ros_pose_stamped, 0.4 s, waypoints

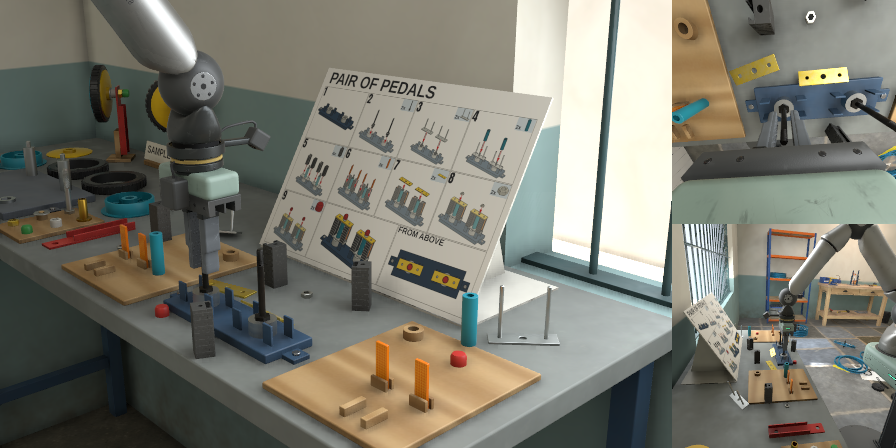R 487 -151 831, 1 0 -100, 0 -100 0, 18. Camera -54 -1015 1196, 63 71 -30, 75 -67 -1
pose: {position: {x: 0.4868, y: -0.1512, z: 0.8309}, orientation: {x: 1.000, y: 0.000, z: 0.003, w: 0.002}}
gripper: {position: 0.0184}

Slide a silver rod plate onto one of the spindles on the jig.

pose: {position: {x: 0.4884, y: -0.1543, z: 0.8892}, orientation: {x: 1.000, y: -0.005, z: 0.003, w: 0.002}}
